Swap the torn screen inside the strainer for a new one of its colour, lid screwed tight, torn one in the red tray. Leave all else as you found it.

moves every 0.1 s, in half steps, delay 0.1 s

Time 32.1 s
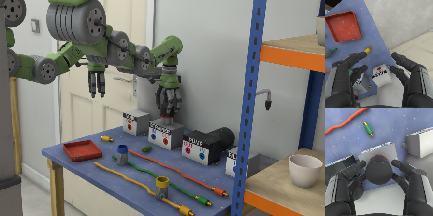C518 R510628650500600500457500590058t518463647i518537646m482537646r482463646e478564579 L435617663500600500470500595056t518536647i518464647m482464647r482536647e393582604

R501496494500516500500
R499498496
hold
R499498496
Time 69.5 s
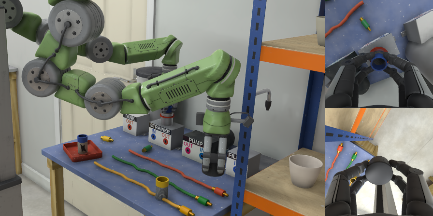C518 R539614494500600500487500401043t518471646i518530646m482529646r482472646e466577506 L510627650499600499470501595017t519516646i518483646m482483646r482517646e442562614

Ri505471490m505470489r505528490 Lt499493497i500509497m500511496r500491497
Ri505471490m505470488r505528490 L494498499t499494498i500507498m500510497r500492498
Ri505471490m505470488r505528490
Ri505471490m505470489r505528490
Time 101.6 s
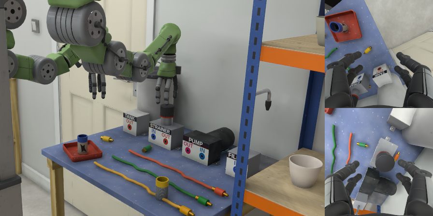C518 R508615644500600501529499596089t518447646i518552647m482552647r482447647e477570576 L435618662500600500470500595080t519548647i518452647m482452646r482548646e393582603

R469496406498476501500
R473498421498476501500
R479500437496476501500
R485502457496480501500e487484466
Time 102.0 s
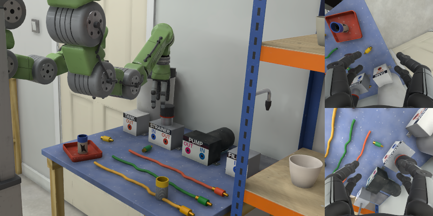C518 R502614626500600502512498599090t518447646i518552647m482552647r482447647e472580562 L435617662500600500470500595080t519548647i518452647m482452646r482548646e393582603

R492502475498486501500
R497500487
hold
hold
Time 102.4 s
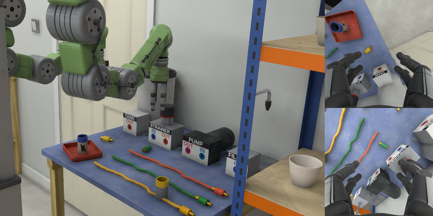C518 R500614621500600501504499600090t518447646i518552647m482552647r482447647e469579556 L435618662500600500470500595080t519548647i518452647m482452646r482548646e394582603

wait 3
R499500498
hold
R499500498
hold
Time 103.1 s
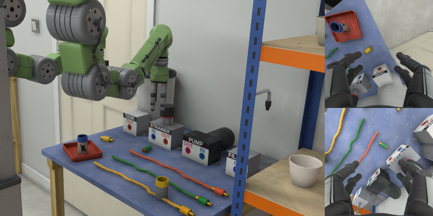C518 R500614621500600500504500600090t518447646i518552647m482552647r482447647e469579556 L435617662500600500470500595080t519548647i518452647m482452646r482548646e393582603

hold
hold
hold
hold
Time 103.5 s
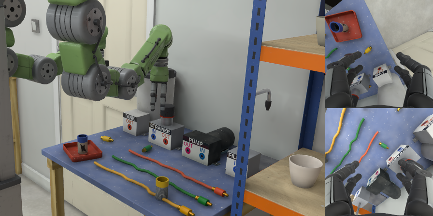C518 R500614622500600500504500600090t518447646i518552647m482552647r482447647e469579556 L435617662500600500470500595080t519548647i518452647m482452646r482548646e393582603

hold
hold
hold
hold
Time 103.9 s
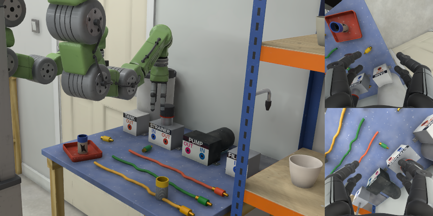C518 R500614622500600500504500600090t518447646i518552647m482552647r482447647e469579556 L435617662500600500470500595080t519548647i518452647m482452646r482548646e393582603

done
